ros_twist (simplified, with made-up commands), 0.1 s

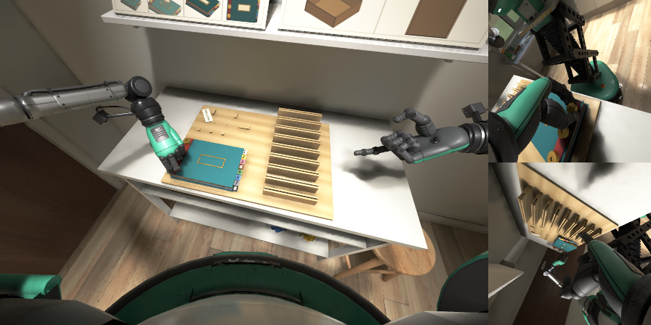R 401 -306 239, 32 91 27, -7 31 -95, 56, tips 17 21 106, 26 143 97, 6 40 64, -10 38 59, -21 38 54. L 396 235 66, -1 1 -100, 82 57 0, 19, tips 17 -29 124, 22 -62 125, 7 -64 126, -10 -43 56, -22 -42 51. Base. Head 1 52. Camera 102 2 526, 55 1 -83, 2 -100 0

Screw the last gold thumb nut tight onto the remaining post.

right_twist: {linear: {x: 0.000, y: 0.000, z: 0.000}, angular: {x: 0.00, y: 0.00, z: 0.00}}
right_gripper: {position: 0.056}
right_thumb: {thumb_x: 0.000, thumb_y: 0.000, thumb_z: 0.000}
right_index: {index_x: 0.000, index_y: 0.000, index_z: 0.000}
right_middle: {middle_x: 0.000, middle_y: 0.000, middle_z: 0.000}
right_ring: {ring_x: 0.000, ring_y: 0.000, ring_z: 0.000}
right_little: {little_x: 0.000, little_y: 0.000, little_z: 0.000}
left_twist: {linear: {x: 0.000, y: 0.000, z: 0.000}, angular: {x: 0.00, y: 0.00, z: 0.00}}
left_gripper: {position: 0.022}
left_thumb: {thumb_x: 0.000, thumb_y: 0.000, thumb_z: 0.000}
left_index: {index_x: 0.000, index_y: 0.000, index_z: 0.000}
left_middle: {middle_x: 0.003, middle_y: -0.010, middle_z: 0.003}
left_ring: {ring_x: 0.000, ring_y: 0.000, ring_z: 0.000}
left_little: {little_x: 0.000, little_y: 0.000, little_z: 0.000}
cmd_vel: {linear: {x: 0.000, y: 0.000}, angular: {z: 0.00}}
head: {pan: 0.00, tilt: 0.00}
